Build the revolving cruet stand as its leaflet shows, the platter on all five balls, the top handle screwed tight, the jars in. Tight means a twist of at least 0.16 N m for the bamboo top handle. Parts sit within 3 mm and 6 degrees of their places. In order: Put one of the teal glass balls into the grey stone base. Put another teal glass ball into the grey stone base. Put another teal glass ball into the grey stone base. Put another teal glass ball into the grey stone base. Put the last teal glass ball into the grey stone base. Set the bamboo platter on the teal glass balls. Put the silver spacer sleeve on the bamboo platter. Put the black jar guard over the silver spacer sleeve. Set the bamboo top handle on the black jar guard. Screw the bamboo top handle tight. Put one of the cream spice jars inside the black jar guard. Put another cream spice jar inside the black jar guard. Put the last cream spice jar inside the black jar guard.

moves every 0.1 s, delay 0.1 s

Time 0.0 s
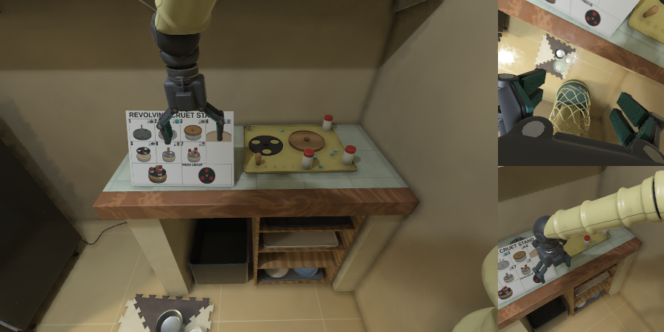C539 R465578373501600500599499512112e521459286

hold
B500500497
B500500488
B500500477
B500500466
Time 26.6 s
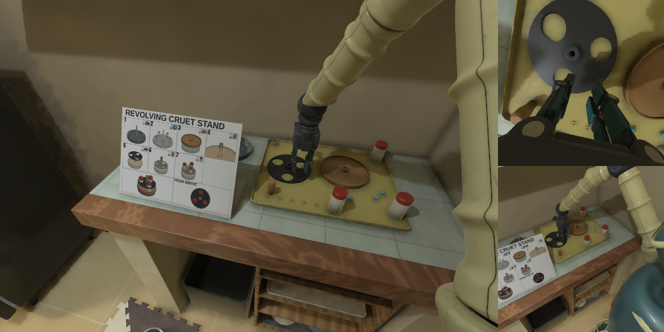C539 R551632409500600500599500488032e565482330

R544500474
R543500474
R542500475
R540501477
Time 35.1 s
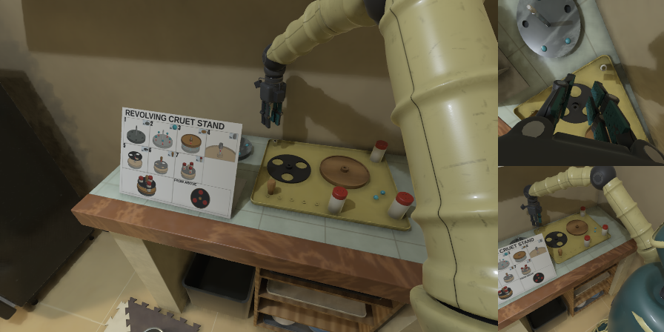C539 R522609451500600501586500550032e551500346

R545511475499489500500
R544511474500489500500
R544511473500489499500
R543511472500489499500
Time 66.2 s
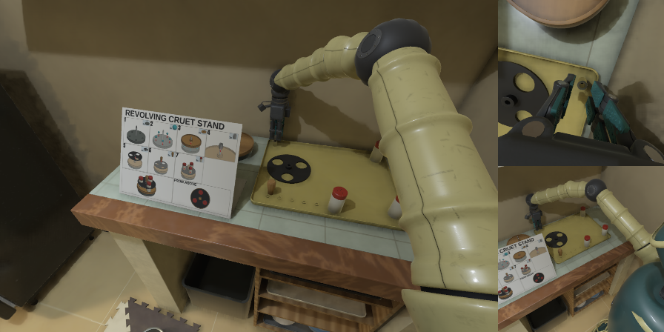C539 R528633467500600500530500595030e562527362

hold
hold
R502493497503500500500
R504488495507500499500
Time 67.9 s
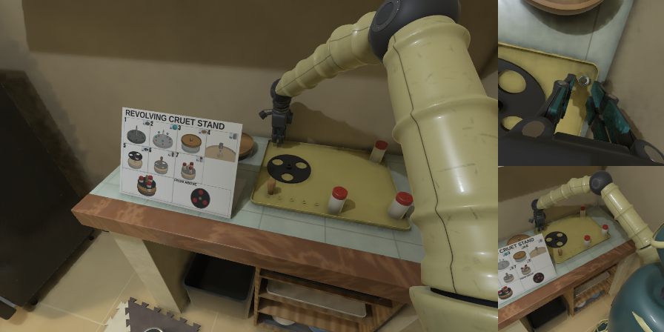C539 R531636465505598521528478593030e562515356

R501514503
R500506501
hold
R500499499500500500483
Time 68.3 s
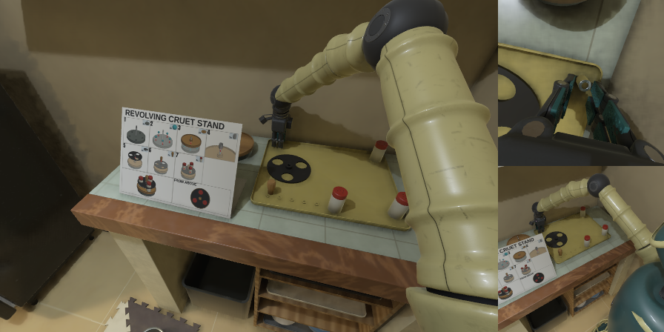C539 R532641466505598521528478593030e561519358

R500500499
R500500500
hold
hold
hold
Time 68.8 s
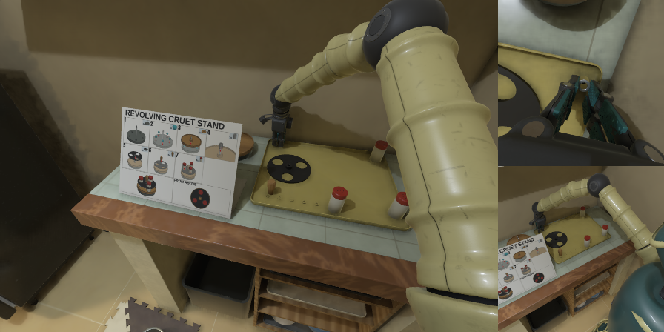C539 R532641465505598521528479593019e562519358

R499488500500500500490
R497474499499500500500
R493461498497500501500
R488457497496500501500
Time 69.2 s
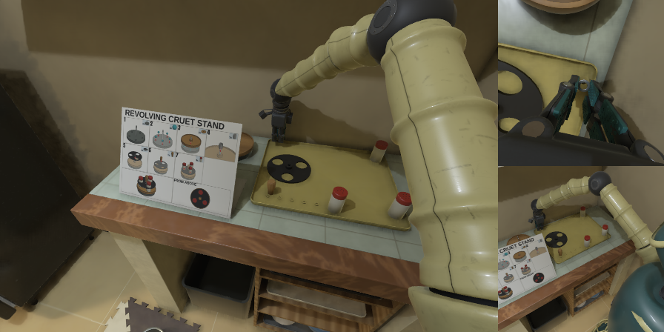C539 R530632465505598519529480594018e562514356

R480456497495500501500
R472461496495500501500
R463469495495500501500
R456477494495500502500
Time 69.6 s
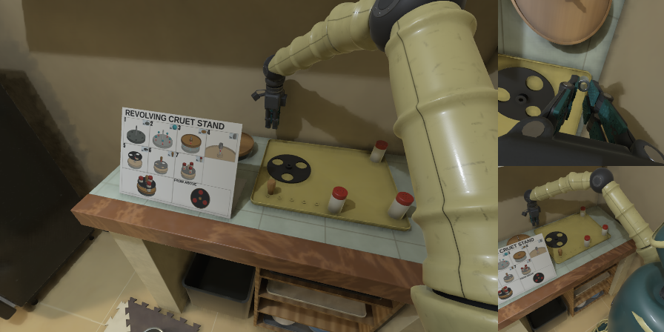C539 R521616464503599513529487595018e559510353

R453483494495500501500
R452487493495500501500
R454491493495500502500
R458495494496500502500e480511505
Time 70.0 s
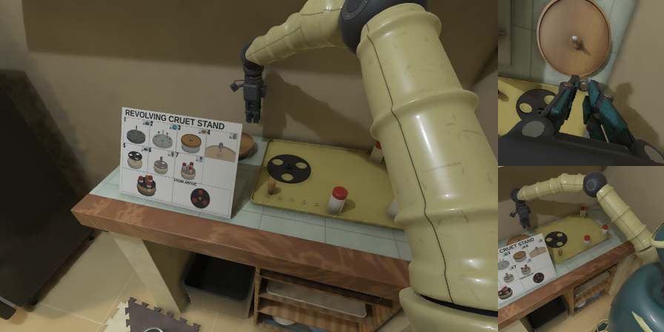C539 R498608461501600505529495596018e545512354

R464501495497500501500e482512505
R472506496497500501500e484511505
R481509497
R491511499
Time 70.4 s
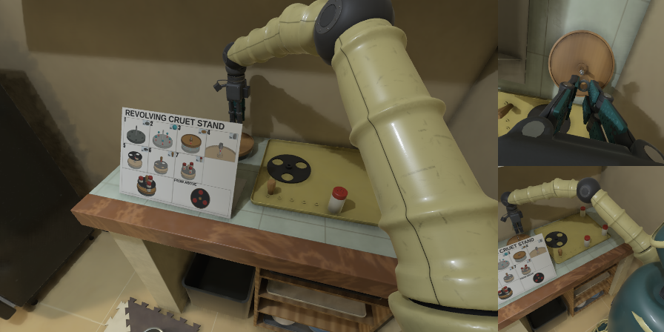C539 R486610459500600500529500596018e539516356

R497507499
hold
hold
hold
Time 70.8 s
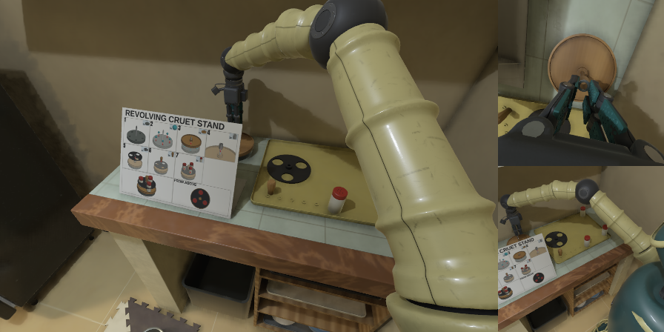C539 R484613459500600500529500596018e538517357

R500500500499500500500
R500502500
R501506500
R501509500
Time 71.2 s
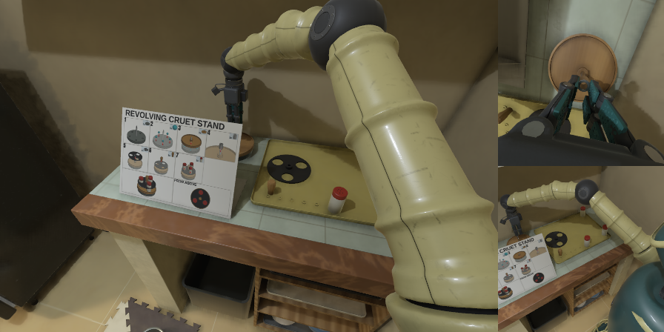C539 R484613459500600499529501596018e538518357

R501509500
R500509500
R500509499
R500511499
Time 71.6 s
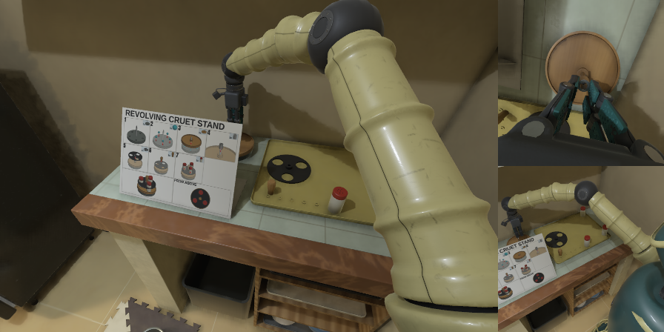C539 R485618459500600499529501596018e538520358

R500513500
R500516500
R500518500
R500518499
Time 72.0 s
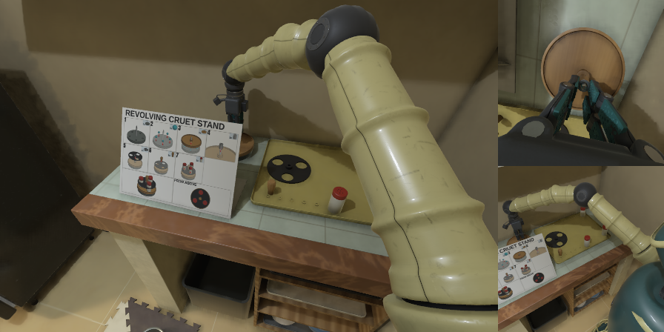C539 R485624459500600499529501596018e537522359

R500514500
R500507500
hold
hold
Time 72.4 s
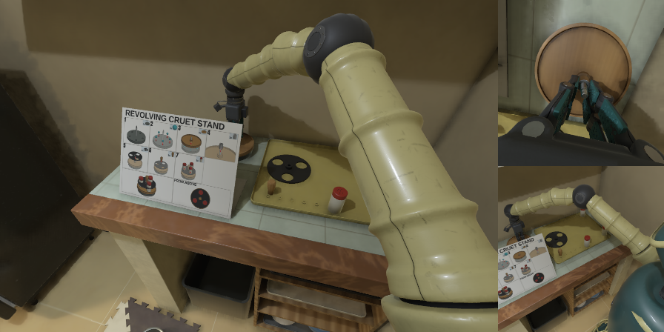C539 R485629459500600499529501596018e537525360

hold
R500500500500500500515
R500500500500500500513
hold
hold
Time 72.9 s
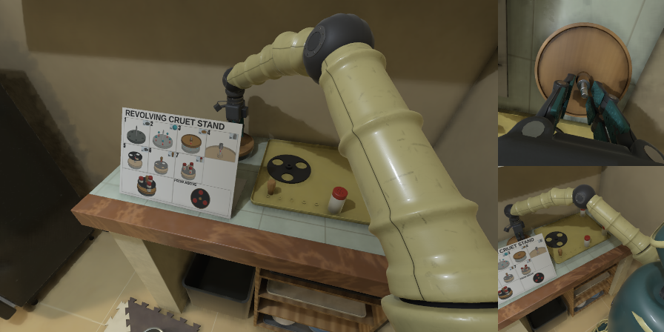C539 R485629459500600499529501596032e537525360

R500490500
R500473499
R501457498500498500516
R503448497500496500500
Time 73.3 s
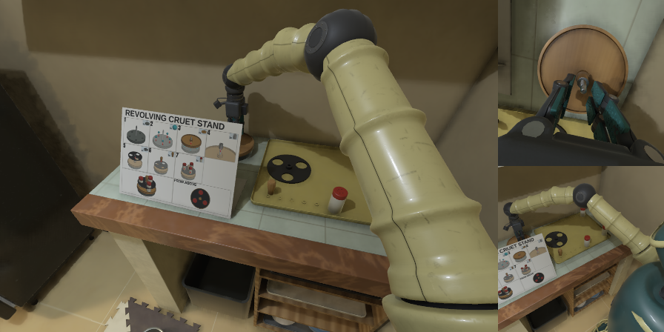C539 R485624458499600499529501596032e537522359

R513456491500494500500
R528474482500491500500e532471486
R539493477500490500500
R542511475499490500500
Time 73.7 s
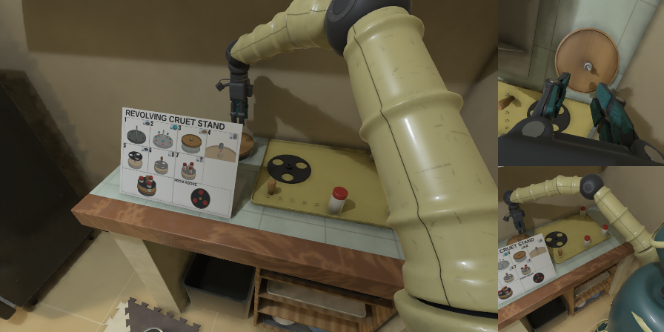C539 R494606453500600500518500598048e550507352

R542523475499490500500
R541526475500490500500
R542525474500490500500
R542524474500490499500
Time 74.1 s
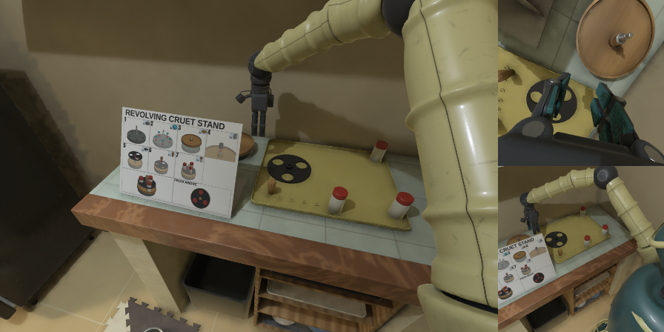C539 R512616442499600500503500600048e567502347

R540525475499490499500
R539524477499490500500
R535523479500492500500
R529521482500493500500e526504496
